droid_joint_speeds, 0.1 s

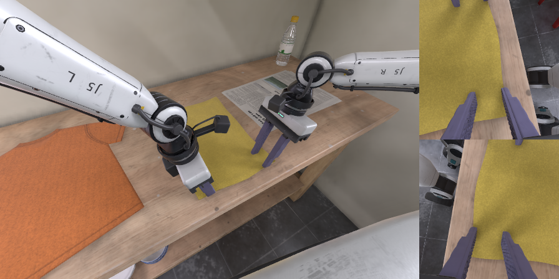R joints 113 67 -122 114 -73 69 -60, 391 -265 177, -4 25 -97, 98 18 0, 42. L joints 135 -12 -138 106 -28 23 -21, 360 -83 177, 3 -26 -97, -99 -12 0, 42. Torso joints 348. Base. Head -18 48. Camera 144 -24 595, 64 -21 -74, -31 -95 0

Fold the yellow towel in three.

[0.00, 0.00, 0.00, 0.00, 0.00, 0.00, 0.00, 0.73, 0.00, 0.00, 0.00, 0.00, 0.00, 0.00, 0.00, 0.73, 0.000, 0.000, 0.000, 0.00, 0.00, 0.00]
